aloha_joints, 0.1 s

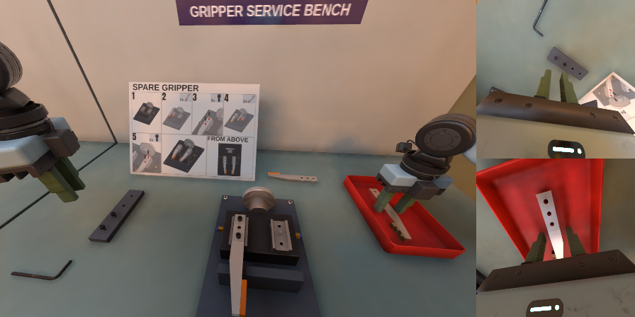R joints 130 65 -93 100 94 -94 41, 508 -391 21, -1 0 -100, -10 -100 1, 40. L joints 143 61 -87 112 108 -106 -20, 447 311 145, 0 0 -100, 96 28 0, 19. Torso joints 335. Base. Head 0 35. Camera 225 0 373, 82 0 -57, 0 -100 0
[2.504, 1.066, -1.515, 1.946, 1.891, -1.852, -0.354, 0.17, 2.265, 1.139, -1.623, 1.751, 1.640, -1.639, 0.710, 0.36, 0.335, 0.000, 0.000, 0.000, 0.002, 0.612]

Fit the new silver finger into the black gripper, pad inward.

[2.496, 1.069, -1.520, 1.950, 1.886, -1.845, -0.355, 0.17, 2.308, 1.129, -1.604, 1.735, 1.670, -1.696, 0.707, 0.36, 0.339, 0.000, 0.000, 0.000, 0.001, 0.612]
